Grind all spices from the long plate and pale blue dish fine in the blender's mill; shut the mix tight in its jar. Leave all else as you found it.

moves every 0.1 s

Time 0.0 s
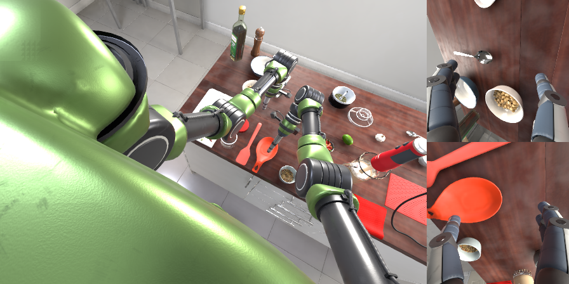C566 R575698344500600500567500575126t500425646i512574647m488574647e566619276 L574691400532588536442548434126t500575645i512426647m488426647e509629326 E541565

R500499498 L500499498
E490498
E466494
E433488
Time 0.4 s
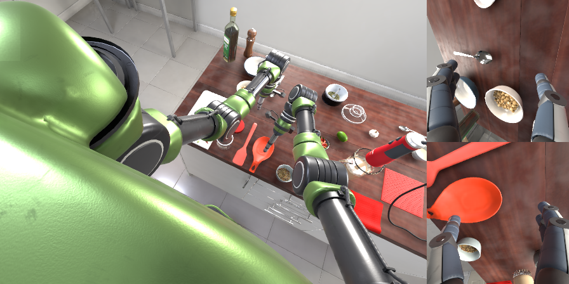C565 R571698347500600500564500577126t500425646i512574647m488574647e565619279 L568691403530588537444548432126t500575645i512426647m488426647e505629327 E537565

E400482
E376477
E367475
E375477
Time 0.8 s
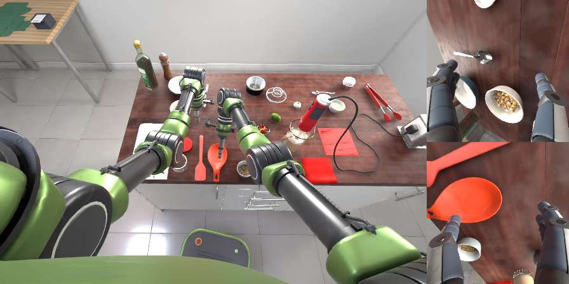C560 R513698364500600500522500598126t500425646i512574647m488574647e539618301 L486691412510588547481548414126t500575645i512426647m488426647e464628316 E513560

E398481
E434488
hold
hold
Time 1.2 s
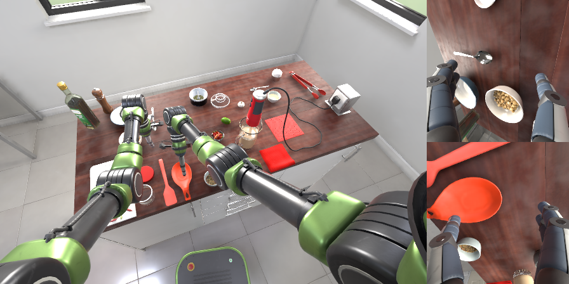C557 R466700361500600500486500599126t500425646i512574647m488574647e512620310 L423693396494588547512548413126t500575645i512426647m488426647e437630299 E492556

hold
hold
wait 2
R507494508505505496500 Lt500497500i500503500m500503500
R511489518510510492500 Lt500489500i500511500m500511500
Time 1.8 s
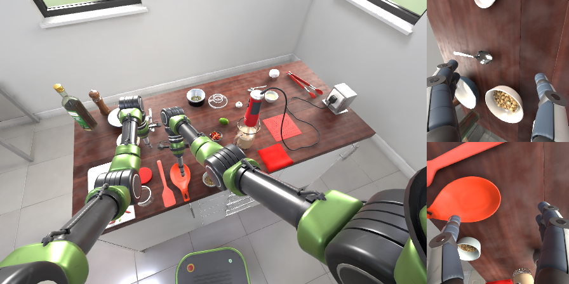C557 R465700362502600502487498599126t500425646i512574647m488574647e511621310 L421693395493588547513548413126t500573646i512428647m488428647e436630298 E491556

R516484527513514489500 Lt500488500i500512500m500512500
R517482529514515489500 L501497499501499500500t500494500i500501500m500501500
R518481530515515489500 L501492502502493499500t500489502i500508502m500508502
R518480529515516489500 L502486505504486498500t500499500i500501500m500501500
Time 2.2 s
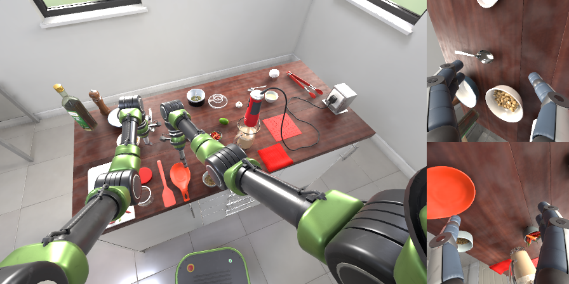C557 R470694372516597516503483599126t500425646i512574647m488574647e511621311 L421692396492587548517549414107t500561647i512437648m488437648e436631298 E491556

R518478528515517489500 L503481506506480498500t500489501i500511501m500511501
R518477527515517490500 L504479506506478497500t500481501i500515501m500515501
R518476526516517491500 L505478505506477496500t500501499i500498499m500498499
R518475525516517491500 L506478504506477495500t500508498i500495498m500495498
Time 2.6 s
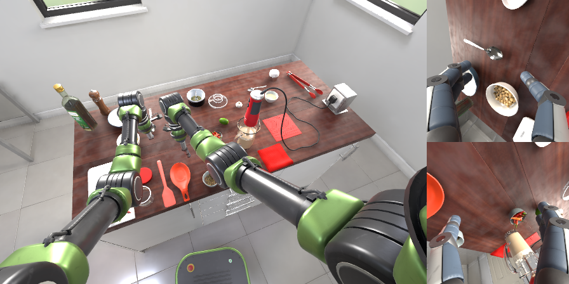C557 R476687381531591527518466592126t500425646i512574647m488574647e512620311 L421686398483585550538553424090t500552647i512445648m488445648e437631297 E491556

R517474524516518492500 L506478503505477495500i500492498m500492498
R517474522515518492500 L507479501505477494500
R517473521515518493500 L508478500504477493500
R518472520515518493500 L509479499504477492500
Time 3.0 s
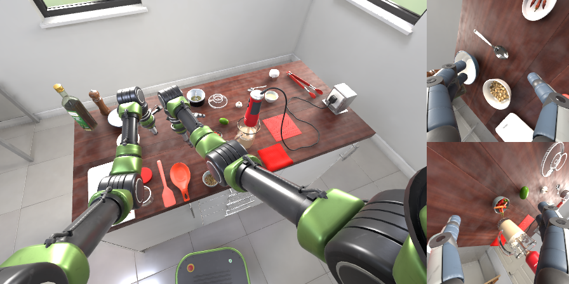C557 R481679389545582534532449580126t500425646i512574647m488574647e512619312 L423679399475583549560553440104t500561645i512440647m488440647e437632296 E491556

R518472519515518494500 L510479497503477492500
R517471517516519495500 L510479495502478491500
R517471516516519495500 L512479494501478491500
R516471515516519496500 L513479493501478490500
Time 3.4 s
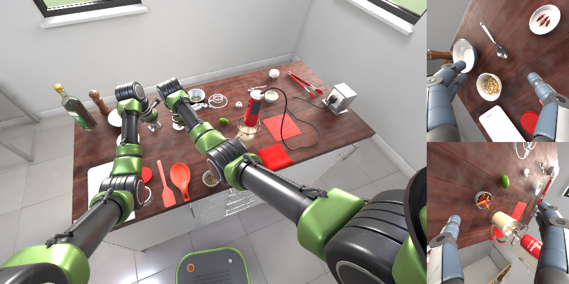C557 R487670395557573537544434562126t500425646i512574647m488574647e512618313 L426672398472585544578548459104t500561645i512440647m488440647e438633295 E491556

R516471514515519496500 L514480492500478490500
R516471513515519497500 L515480490500478489500
R516470511516519497500 L516480489499479489500
R515470510516518498500 L518480488498479488500
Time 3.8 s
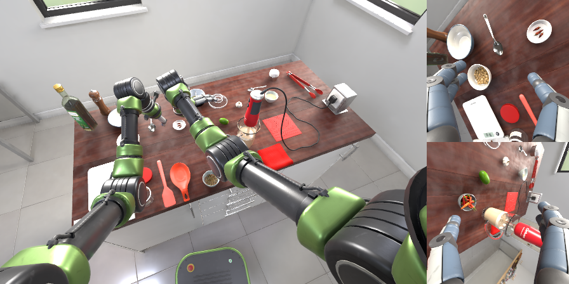C557 R492660400568565535552424539126t500425646i512574647m488574647e512616315 L431666395472589537591537479104t500561645i512440647m488440647e439634294 E491556

R515471509516518498500 L520480487498480487500
R514471508516519499500 L520481487497481488500
R514471507516519500500 L515486490498486491500
R514471506516519500500
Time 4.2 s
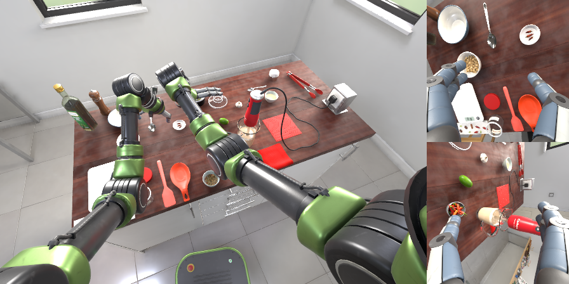C557 R496652403574559532557419517126t500425646i512574647m488574647e512616316 L436661391476592530596526496104t500561645i512440647m488440647e440635294 E491556

R513472506516518500500
R512473506516517500500
R509480504512512501500 L501499498
hold
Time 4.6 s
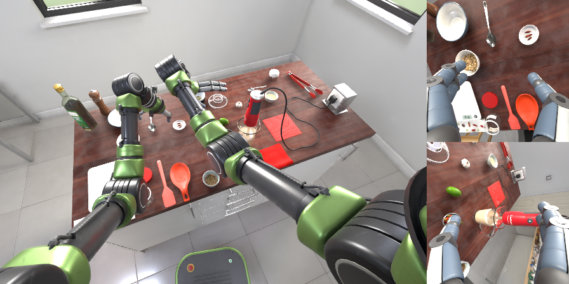C557 R500643405580554526558419491126t500425646i512574647m488574647e512614316 L437661391477593529597524498104t500561645i512440647m488440647e440635294 E491556

hold
R502498498501501500500
hold
hold
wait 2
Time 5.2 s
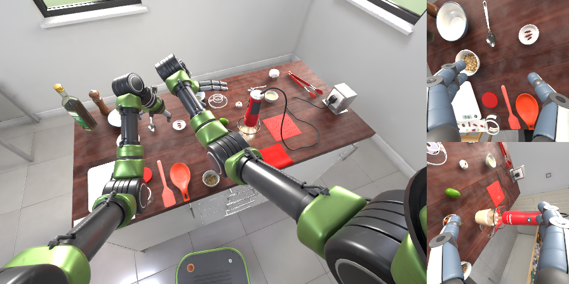C557 R500643405580554526558419489126t500425646i512574647m488574647e512615316 L437661391477593529597524498104t500561645i512440647m488440647e440635293 E491556

hold
R502499498 L501498498
R502498497
hold
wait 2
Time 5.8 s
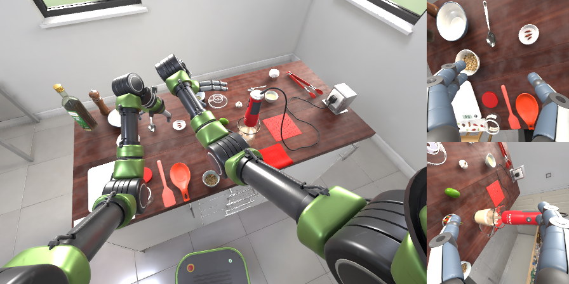C557 R500642405580554526558419489126t500425646i512574647m488574647e512615316 L437661391477593529597524498104t500561645i512440647m488440647e440635293 E491556

hold
B500500502
B501500509
B502499520
B502499531
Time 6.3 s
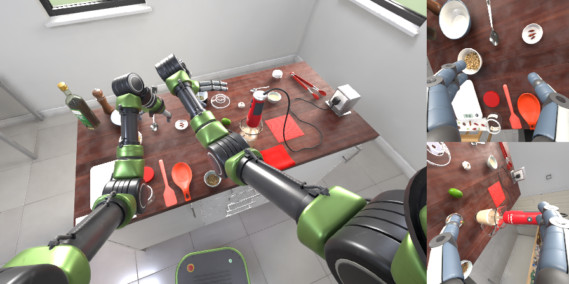C557 R500642405580554526558419489126t500425646i512574647m488574647e511615317 L437660391477593529597525498104t500561645i512440647m488440647e439635293 E491556

B503499541
R500499499 B504499550
B505499558
B505499565
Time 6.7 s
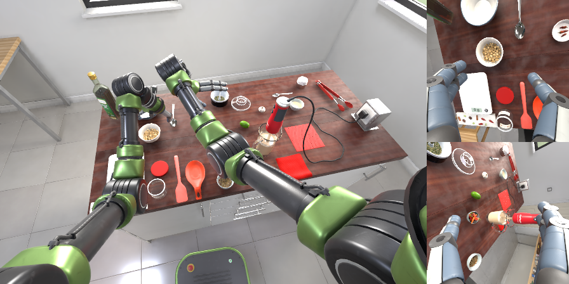C556 R494645404579554528558419490126t500425646i512574647m488574647e508617316 L431663388476593528597524501104t500561645i512440647m488440647e436637291 E491556

B505499571
B506498576
B506498580
B506498582
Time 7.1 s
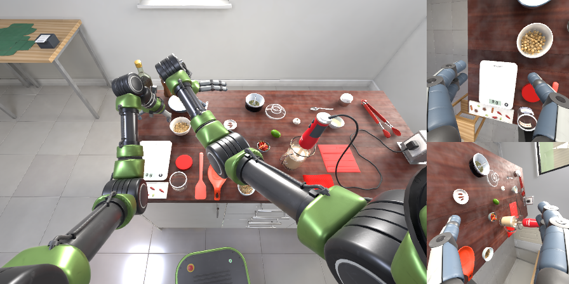C556 R502642404580554526558419488126t500425646i512574647m488574647e511615316 L438660390477593529597524498104t500561645i512440647m488440647e439634291 E491556

B506498582
B507498581
B507499579
B506499575
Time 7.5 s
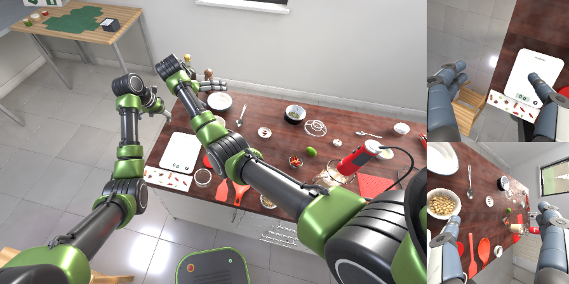C557 R493646404579554529558419491126t500425646i512574647m488574647e509618316 L430664387476593528597524502104t500561645i512440647m488440647e438638290 E491556

B505498569
R501499498500500500500 B505498563
B504499555
B504499547
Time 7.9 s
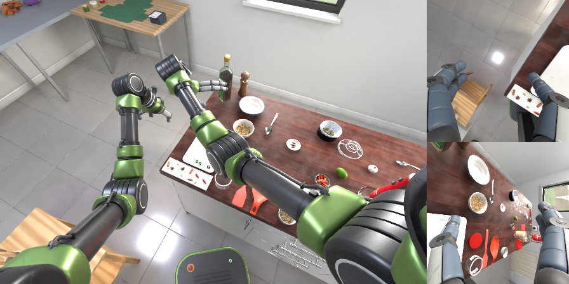C556 R501644405580554526558419489126t500425646i512574647m488574647e511616317 L437662391477593529597524498104t500561645i512440647m488440647e439636293 E491556

B503499537
B502499528
B501500517
hold
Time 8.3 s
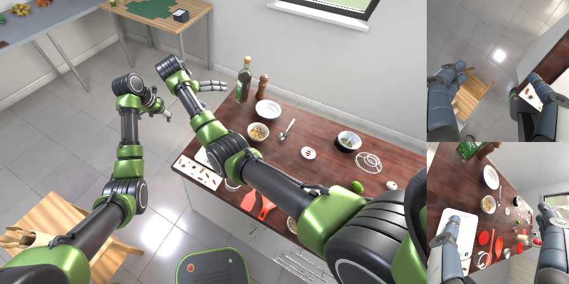C556 R499646401580554526558419489126t500425646i512574647m488574647e512618312 L436664386477593529597524499104t500561645i512440647m488440647e440638289 E491556

hold
hold
hold
hold
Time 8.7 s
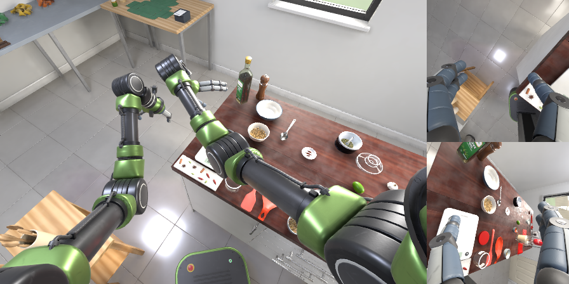C556 R500644406580554526558419489126t500425646i512574647m488574647e512616317 L437662391477593529597524498104t500561645i512440647m488440647e440636294 E491556

hold
hold
R501503498e500501502 L501503499e500502502
R501508498e500507502 L501508499e500508502
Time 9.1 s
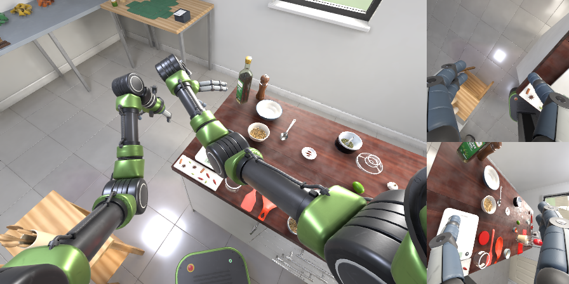C556 R499646401580554526558419489126t500425646i512574647m488574647e512618312 L436664386477593529597524499104t500561645i512440647m488440647e440638289 E491556

R502516498e500514502 L501516498e500516502
R501523499e500520502 L501523498e500522502
R501530499e500524502 L501530499e500526501
R501533499e500526501 L501533499e500528501
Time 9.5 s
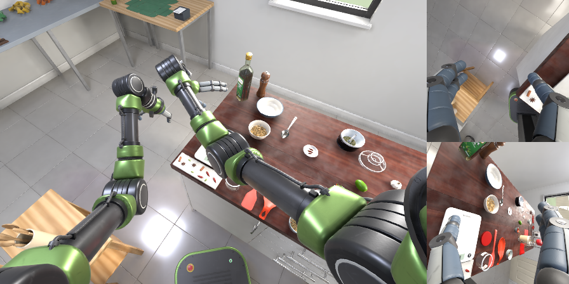C557 R499646404580554525558419488126t500425646i512574647m488574647e510618315 L435665390477593529597524498104t500561645i512440647m488440647e438638292 E491556

R501531499e500526501 L501532499e500527501
R501529498e500525502 L501529499e500527501
R501526498e500525502 L501525499e500526502
R501526498e499525502 L501525499e500526502
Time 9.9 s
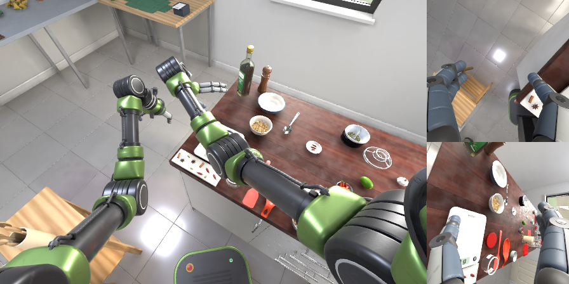C557 R498650404580554526558419489126t500425646i512574647m488574647e510621315 L434668390477593529597524499104t500561645i512440647m488440647e438641292 E491556

R501526499e499525502 L500526499e500526502
R501527499e500525502 L500527499e500526502
R501527499e500525502 L500527499e500526502
R501526499e500525502 L501526499e500526502
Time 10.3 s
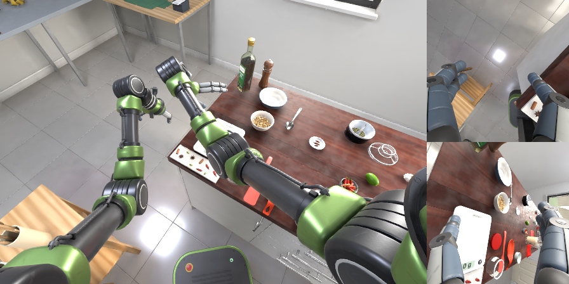C556 R499642403580554526558419489126t500425646i512574647m488574647e511613315 L435660389477593529597524498104t500561645i512440647m488440647e438633292 E491556

R501527499e500525502 L501527498e500526502
R501526499e500525502 L501526498e500526502
R501526498e500525502 L501526498e500526502
R501526498e500525502 L501526499e500526502
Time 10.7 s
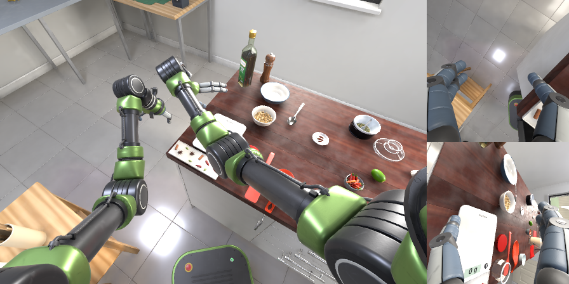C557 R498649400580554526558419488126t500425646i512574647m488574647e510620312 L434668386477593529597524498104t500561645i512440647m488440647e437640289 E491556

R501524498e499525502 L501524499e500525503
R501520499e499523503 L501519499e500524504
R501512499e499515503 L501512499e500516504
hold
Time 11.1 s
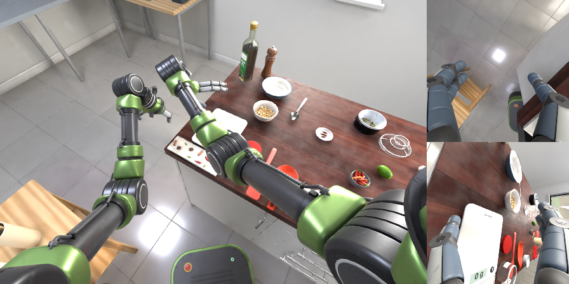C556 R501645405580554526558419489126t500425646i512574647m488574647e513617317 L438663391477593529597524498104t500561645i512440647m488440647e440637294 E491556

hold
hold
R505499498501501500500
R523497497505503500500
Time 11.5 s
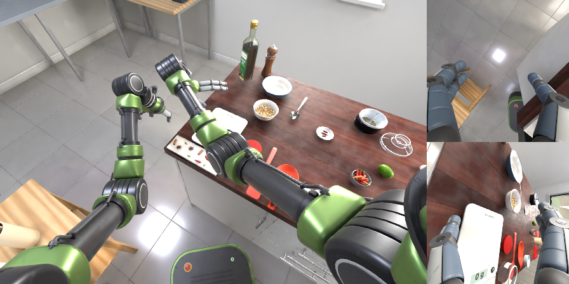C556 R501644405580554526558419488126t500425646i512574647m488574647e513617317 L438662391477593529597524498104t500561645i512440647m488440647e440636294 E491556

R544493495510507500500
R560491492513510500500
R568489491515511500500
R570489491515511499500
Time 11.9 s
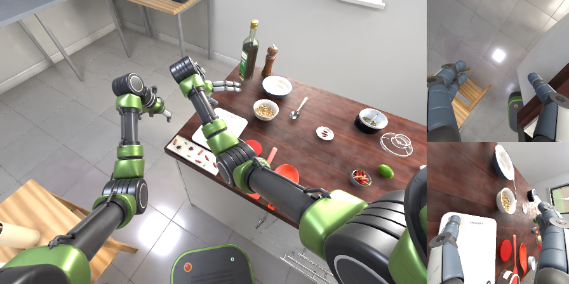C556 R518641404583551524556422473126t500425646i512574647m488574647e520626313 L438662393478593530597524497104t500561645i512440647m488440647e440636296 E491556

R570489491515511499500
R569489491515512499500
R569489491516512499500
R569490491516512499500
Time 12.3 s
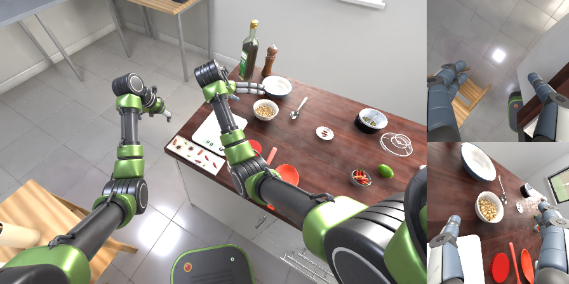C556 R539638401586547522551428454126t500425646i512574647m488574647e531635308 L438662391477593529597524498104t500561645i512440647m488440647e440636294 E491556

R569492492516511499500
R568495492515511499500
R568497492515511499500
R568500491515511499500
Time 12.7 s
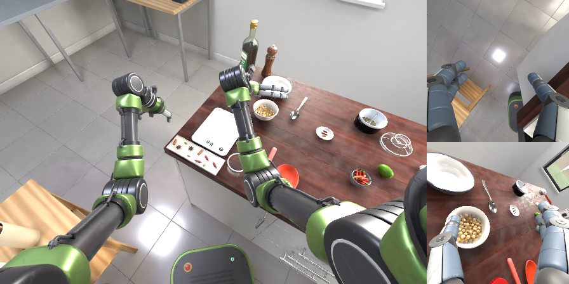C556 R561636399588543519544437436126t500425646i512574647m488574647e540641303 L438662391477593529597524498104t500561645i512440647m488440647e440636295 E491556

R568502491515511499500 L504499499499499499500
R567505491515511499500 L522496496496497496500
R566507492515511499500 L544493493491494492500
R566511492516511499500 L561490489488492489500
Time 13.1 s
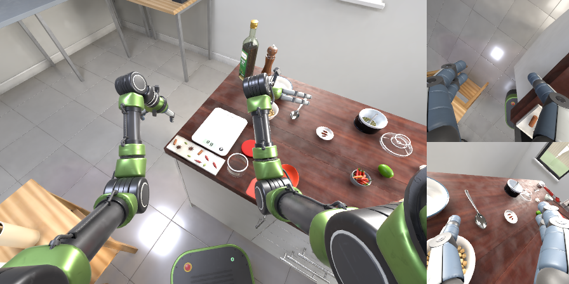C556 R583637397591539515535449421126t500425646i512574647m488574647e549645298 L443662391480595525598521500104t500561645i512440647m488440647e442636296 E491556

R567514492515511499500 L568488487485491488500
R567516492515511499500 L570486484484491488500
R566518492515511499500 L569485481483491489500
R565520492515510499500 L567484478483491490500
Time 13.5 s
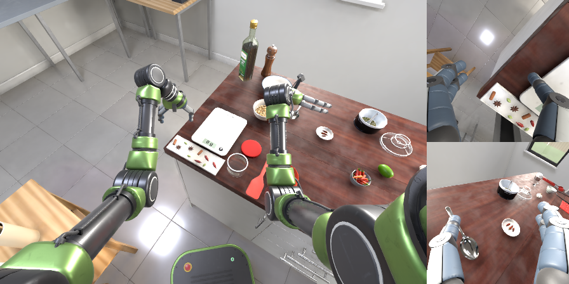C556 R605642394593537509524463410126t500425646i512574647m488574647e555648293 L465658386491599507599509507104t500561645i512440647m488440647e448632300 E491556

R564522491515510499500 L566483476482492491500
R564523491515510500500 L565481474482493491500
R564523492515510500500 L564479472481493492500
R565523492515510500500 L562477470481493493500
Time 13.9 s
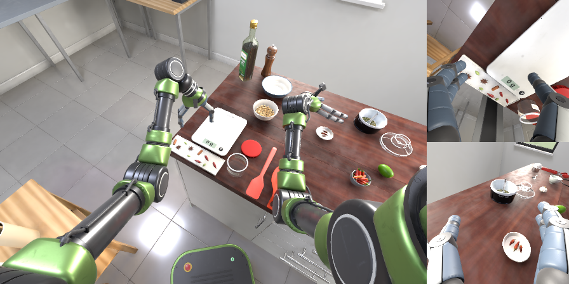C556 R626650392593535504513479403126t500425646i512574647m488574647e561649290 L487652378500599486599502515104t500561645i512440647m488440647e456628303 E491556

R564523492515510499500 L560476468480494494500
R564523492515511499500 L559475467480495495500
R561521492514510499500 L555476467481496496500
R544515494510507500500 L539481476486497497500
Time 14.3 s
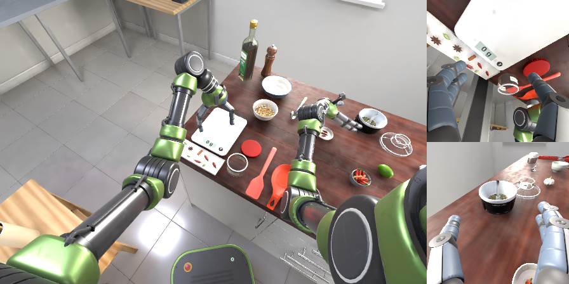C556 R647658390594534499500495400126t500425646i512574647m488574647e567647291 L507644367507594465598500521104t500561645i512440647m488440647e464624305 E491556

L521489485
hold
R500498498501500499500
hold
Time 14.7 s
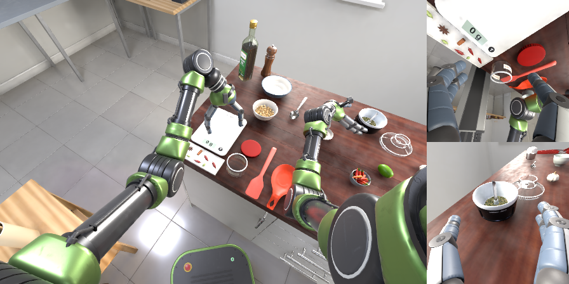C556 R652660389594535497497500400126t500425646i512574647m488574647e568647292 L512642364509591459597500523104t500561645i512440647m488440647e465623305 E491556

hold
R500499499
hold
hold
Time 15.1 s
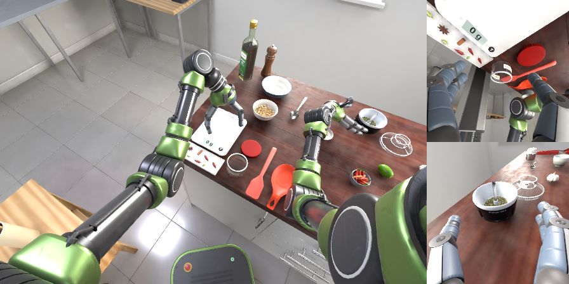C556 R653660389594534498497500400126t500425646i512574647m488574647e569647292 L512642364509591459597500523104t500561645i512440647m488440647e466623305 E491556

hold
R497498499 L497499499
R497497499 L497500499
R497498499
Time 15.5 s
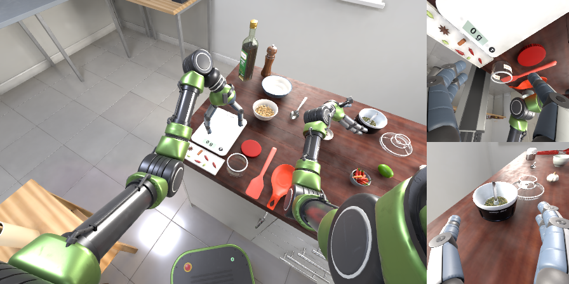C556 R653660389594534498497500400126t500425646i512574647m488574647e569647292 L512642364509591459597500523104t500561645i512440647m488440647e466623305 E491556

hold
hold
hold
R512500501t500505500i500495500m500495500
R525503502
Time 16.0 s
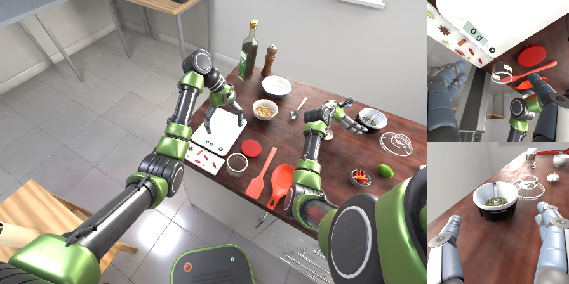C556 R653660389594534498497500400126t500426646i512573647m488573647e569647292 L512642364509591459597500523104t500561645i512440647m488440647e466623305 E491556

R535506502
R537510501t500504500i500496500m500496500
R535512500t500504500i500496500m500496500
R531514499500500501500t500504500i500496500m500496500
